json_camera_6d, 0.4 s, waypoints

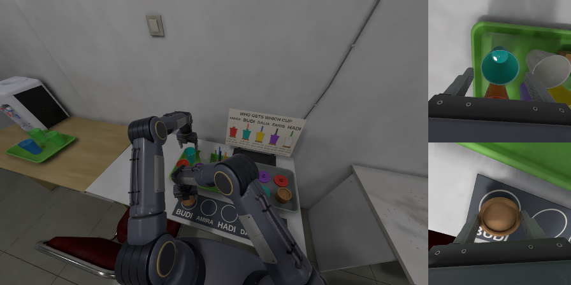R -137 297 760, 0 72 70, 99 -11 12, 71. L -159 33 903, 0 72 70, 96 19 -19, 90. Base. Camera 789, 0 -72 -70
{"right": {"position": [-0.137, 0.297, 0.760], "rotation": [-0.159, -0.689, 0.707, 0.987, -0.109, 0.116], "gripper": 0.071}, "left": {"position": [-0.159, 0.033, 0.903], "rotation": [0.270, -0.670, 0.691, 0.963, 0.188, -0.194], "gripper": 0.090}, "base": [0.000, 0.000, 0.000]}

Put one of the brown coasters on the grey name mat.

{"right": {"position": [-0.136, 0.310, 0.772], "rotation": [-0.159, -0.689, 0.707, 0.987, -0.109, 0.116], "gripper": 0.065}, "left": {"position": [-0.158, 0.049, 0.922], "rotation": [0.270, -0.670, 0.691, 0.963, 0.189, -0.193], "gripper": 0.090}, "base": [0.000, 0.000, 0.000]}
